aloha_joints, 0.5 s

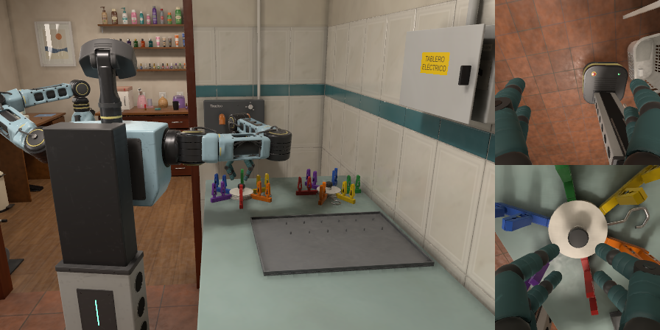R joints 81 72 -77 109 -92 95 -48, 444 -334 95, 0 0 -100, -11 -99 0, 39, tips 18 -27 131, 19 27 131, -19 27 131, -19 -27 131. L joints 140 65 -120 113 114 -97 134, 407 284 225, 0 0 -100, 0 -100 0, 112, tips 19 66 131, 19 -66 131, -19 -66 131, -19 66 131. Torso joints 703. Base. Camera -1050 -517 582, 95 10 -28, 10 -100 -1
[2.439, 1.134, -2.098, 1.972, 1.990, -1.694, 2.340, 1.00, 0.019, 0.066, 0.131, 0.019, -0.066, 0.131, -0.019, -0.066, 0.131, -0.019, 0.066, 0.131, 1.407, 1.259, -1.336, 1.895, -1.598, 1.661, -0.835, 0.35, 0.018, -0.027, 0.131, 0.019, 0.027, 0.131, -0.019, 0.027, 0.131, -0.019, -0.027, 0.131, 0.703, 0.000, 0.000, 0.000]

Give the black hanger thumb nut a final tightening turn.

[2.439, 1.134, -2.098, 1.972, 1.990, -1.694, 2.340, 1.00, 0.019, 0.066, 0.131, 0.019, -0.066, 0.131, -0.019, -0.066, 0.131, -0.019, 0.066, 0.131, 1.321, 1.261, -1.379, 1.887, -1.659, 1.553, -0.903, 0.35, 0.018, -0.027, 0.131, 0.019, 0.028, 0.131, -0.019, 0.028, 0.131, -0.019, -0.027, 0.131, 0.703, 0.000, 0.000, 0.000]
